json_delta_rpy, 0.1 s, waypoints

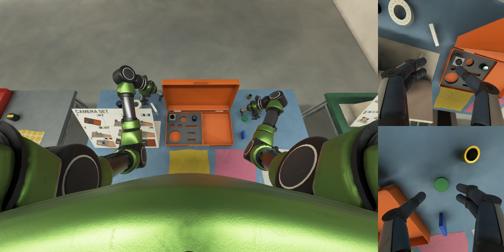R 505 -396 62, 0 0 -100, -24 -97 0, 59, tips 0 -39 146, 12 38 147, -12 37 147. L 526 206 218, 0 -1 -100, 19 -98 1, 56, tips 0 37 146, 12 -36 147, -12 -36 146. Base. Head 0 69. Camera 90 -1 939, 36 0 -93, 0 -100 0

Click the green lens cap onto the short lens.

{"right": {"position": {"x": -0.1, "y": -0.5, "z": 0.0}, "thumb": {"thumb_x": 0.0, "thumb_y": 0.0, "thumb_z": -0.2}, "index": {"index_x": 0.0, "index_y": -0.2, "index_z": 0.0}, "middle": {"middle_x": 0.0, "middle_y": -0.2, "middle_z": 0.0}}, "left": {"position": {"x": 30.2, "y": 98.7, "z": -9.3}, "rotation": {"roll": 0.5, "pitch": 0.0, "yaw": 7.5}, "grip": 0.48, "thumb": {"thumb_x": 0.0, "thumb_y": 2.0, "thumb_z": 0.0}, "index": {"index_x": 0.0, "index_y": -3.0, "index_z": 0.0}, "middle": {"middle_x": 0.0, "middle_y": -3.0, "middle_z": 0.0}}, "base": {"forward": -0.9, "left": 0.2, "turn_left": 0.0}, "head": {"pan": 0.0, "tilt": -0.1}}
